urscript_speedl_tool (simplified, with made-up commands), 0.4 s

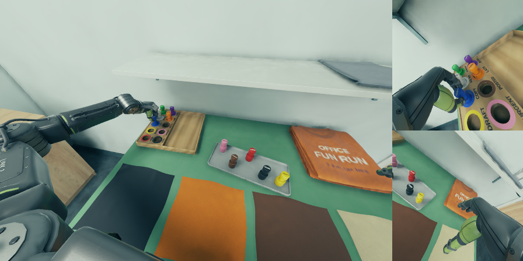R 441 286 111, 0 100 0, 31 0 95, 96, tips 15 -12 123, 21 106 124, 4 106 125, -13 107 122, -28 104 102. L -237 439 597, 3 98 21, -14 21 -97, 20, tips 14 -27 124, 23 -61 125, 6 -61 125, -10 -43 56, -22 -42 51. Base. Head 18 42. Camera 510, 0 67 74, 100 0 0

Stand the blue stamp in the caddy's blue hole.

right: speedl(in_tool([0.000, 0.000, 0.000, 0.00, 0.00, 0.00]), a=5)
right: rq_move(0)
right: set_thumb([0.000, 0.000, 0.000])
right: set_index([0.000, 0.000, 0.000])
right: set_middle([0.000, 0.000, 0.000])
right: set_ring([0.000, 0.000, 0.000])
right: set_little([0.000, 0.000, 0.000])
left: speedl(in_tool([0.001, 0.003, 0.006, 0.00, 0.00, 0.00]), a=5)
left: rq_move(241)
left: set_thumb([0.000, 0.000, 0.000])
left: set_index([0.000, 0.000, 0.000])
left: set_middle([0.000, 0.000, 0.000])
left: set_ring([0.000, 0.000, 0.000])
left: set_little([0.000, 0.000, 0.000])
set_base([0.000, 0.000, 0.000])
set_head([0.00, 0.00])
